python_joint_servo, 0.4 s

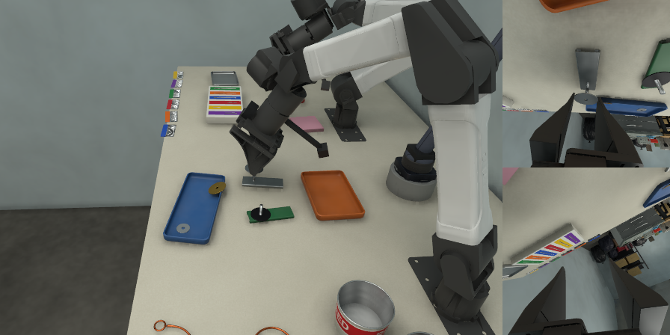R joints -7 -56 148 33 82 13, 284 -295 931, 82 3 -57, 15 95 26, 75. L joints 53 22 97 35 107 30, 342 -28 847, 48 -15 -86, 33 94 2, 39. Camera 435 634 1309, -10 -81 -57, -100 9 4
right.servo_j([-0.126, -0.969, 2.575, 0.581, 1.438, 0.234])
right.gripper.move(0.075)
left.servo_j([0.930, 0.382, 1.699, 0.614, 1.873, 0.518])
left.gripper.move(0.039)

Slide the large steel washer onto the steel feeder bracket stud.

left.servo_j([0.930, 0.388, 1.699, 0.614, 1.873, 0.521])
left.gripper.move(0.029)
